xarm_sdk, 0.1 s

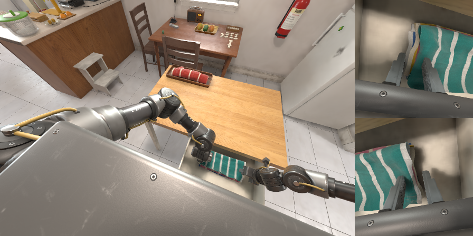R 359 -301 764, 24 12 -96, 2 -99 -12, 31. L 358 -44 765, 24 -12 -96, -1 -99 12, 31. Base. Camera 115 26 1520, 50 20 -84, 37 -93 0
right.set_servo_cartesian([358.6, -300.7, 764.4, -173.1, -14.1, -0.5])
right.set_gripper_position(240)
left.set_servo_cartesian([358.4, -44.4, 765.0, 172.9, -14.0, 0.9])
left.set_gripper_position(236)
base.move(0.0, 0.0, 0.0)

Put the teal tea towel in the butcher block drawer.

right.set_servo_cartesian([358.2, -310.3, 764.2, -175.5, -14.0, -0.5])
left.set_servo_cartesian([358.5, -35.5, 764.8, 175.5, -14.2, 0.9])
base.move(-0.1, 0.0, 0.0)
